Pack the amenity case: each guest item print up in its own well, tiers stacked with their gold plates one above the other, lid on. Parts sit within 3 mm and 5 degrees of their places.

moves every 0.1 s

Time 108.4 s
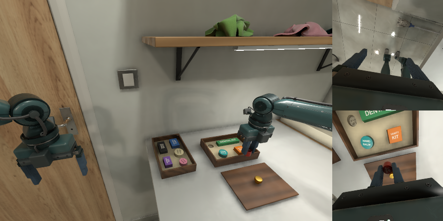C528 R580607361500600499598500522025e614542295 L424590321500600500597500524110e383516261

R464500539
R464500539
R465501539
R466505538
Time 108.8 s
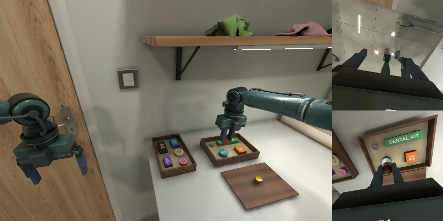C528 R564607378500600499598500522025e596541312 L424590321500600500597500524110e383516261

R470510534
R482513521
R494514507
R501510501
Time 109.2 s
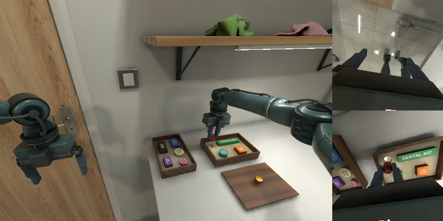C528 R556612387500600500598500522025e583545319 L424590321500600500597500524110e383516261

R501505500
R500502500
hold
hold
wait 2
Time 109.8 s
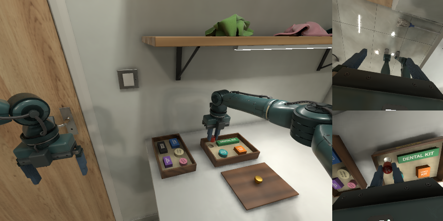C528 R556614388500600500598500522025e583546319 L424590321500600500597500524110e383516261

R500509501505499501496e509499495
R500517502511499503508
R500517500512500503500
R500513499510500503500
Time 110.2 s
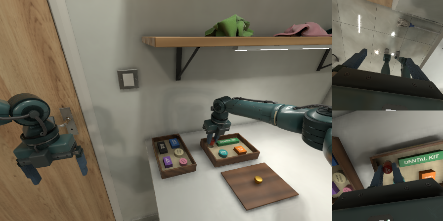C528 R556620388498599512597499523025e589547316 L424591321500600500597500524110e383516261

R499509499506500502500
R500506499
R501504499
R501503498499500500500
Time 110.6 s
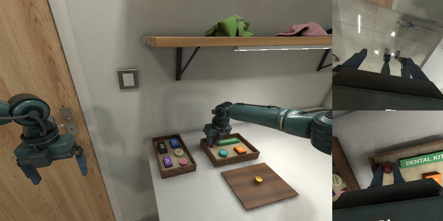C528 R556623387496598518597500523025e592548315 L424591321500600500597500524110e383516261

R500503498495500499500
R500504500491500498500
R500506501488500496500
R500505502487500496500
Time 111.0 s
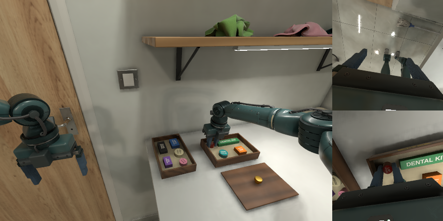C528 R556624387499600506597500523025e586550318 L424591321500600500597500524110e383516261

R499503501492500498500
hold
hold
R500501500499500500510
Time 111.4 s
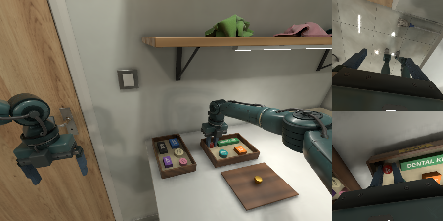C528 R556625388501600499597500523025e580551320 L424590321500600500597500524110e383516261

R500501500499500500507
hold
hold
R500498500
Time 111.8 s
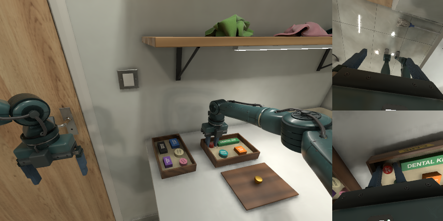C528 R556625388501600498597500523032e580551321 L424591321500600500597500524110e383516261

R501486500
R500471499
R498460496501500500500e509478497
R495458491501500500486e513476494
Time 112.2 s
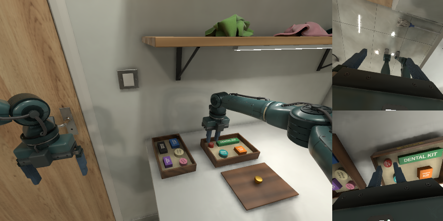C528 R555614387501600499597500523032e583545320 L424590321500600500597500524110e383516261

R487472479e518482490
R481490470500500501500e520490489
R486504477500500501500
R494510489
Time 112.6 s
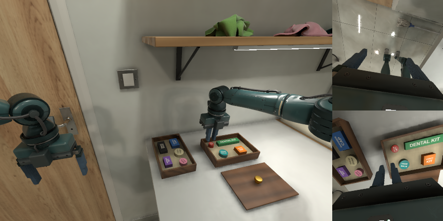C528 R550607377500600500597500523018e590540316 L424590321500600500597500524110e383516261

R498510497
hold
R500502500
R500501500
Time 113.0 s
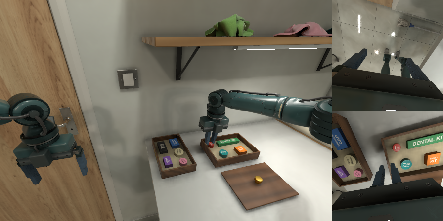C528 R549610376500600499597500523018e590541316 L424590321500600500597500524110e383516261

hold
hold
hold
R500508499
R501518499500499500500
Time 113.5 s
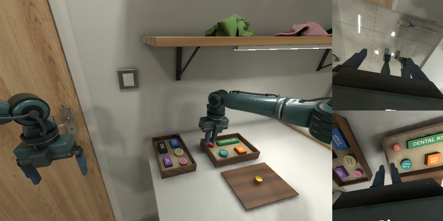C528 R549611376500600499597500523018e590542316 L424590321500600500597500524110e383516261

R501526499
R500528499501499500500
R500522500
R500513500
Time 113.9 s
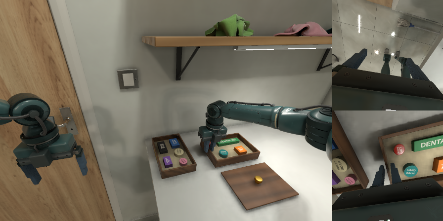C528 R549622376500600500597500524018e590547316 L424590321500600500597500524110e383516261

R500505500
R500501500
R500500500500500500482
hold
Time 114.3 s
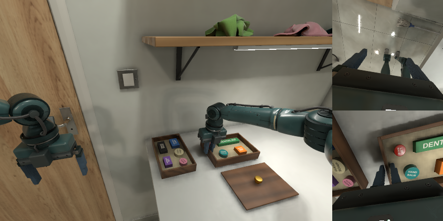C528 R549623376500600500597500524012e589547316 L424590321500600500597500524110e383516261

hold
hold
hold
hold
R500494500
